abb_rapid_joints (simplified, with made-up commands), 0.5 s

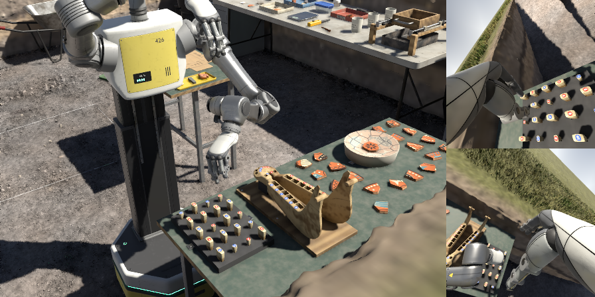R joints 117 38 -62 89 -96 101 -105, 529 55 604, 0 0 -100, 100 0 0, 104, tips 9 -10 133, 25 112 135, 7 113 135, -11 113 131. L joints 38 26 -39 115 43 -76 -4, 613 20 192, 20 -1 -98, -41 91 -9, 13, tips 15 -30 134, 17 -71 136, 7 -47 80, -11 -43 72. Torso joints 810. Base. Camera 1727 -537 1055, -76 39 -52, 48 88 -5
T_ROB_R: MoveAbsJ [117.2,38.4,-62.2,88.8,-95.6,100.9,-105.0], v10, fine, tool0;
T_ROB_R: g_MoveTo 103.7;
T_ROB_R: Set_thumb [8.8,-9.9,133.1];
T_ROB_R: Set_index [24.9,112.2,134.9];
T_ROB_R: Set_middle [6.5,112.7,135.3];
T_ROB_R: Set_ring [-11.4,113.1,131.3];
T_ROB_L: MoveAbsJ [37.8,26.1,-38.8,114.9,42.7,-75.8,-3.9], v10, fine, tool0;
T_ROB_L: g_MoveTo 13.2;
T_ROB_L: Set_thumb [15.1,-29.6,133.9];
T_ROB_L: Set_index [16.7,-70.9,135.8];
T_ROB_L: Set_middle [6.8,-47.2,80.5];
T_ROB_L: Set_ring [-10.8,-43.4,71.6];
Set_torso [810.5];
Set_base [0.0,0.0,0.0];

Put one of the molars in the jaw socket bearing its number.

T_ROB_R: MoveAbsJ [117.1,38.4,-62.2,88.9,-95.6,100.8,-105.0], v10, fine, tool0;
T_ROB_L: MoveAbsJ [43.2,18.7,-52.8,113.5,32.9,-74.1,-11.9], v300, fine, tool0;
T_ROB_L: g_MoveTo 13.5;
T_ROB_L: Set_thumb [14.9,-29.1,134.5];
T_ROB_L: Set_index [16.5,-71.3,135.9];
T_ROB_L: Set_middle [6.7,-47.1,79.9];
T_ROB_L: Set_ring [-10.6,-43.2,72.1];
Set_base [-0.1,0.2,0.0];
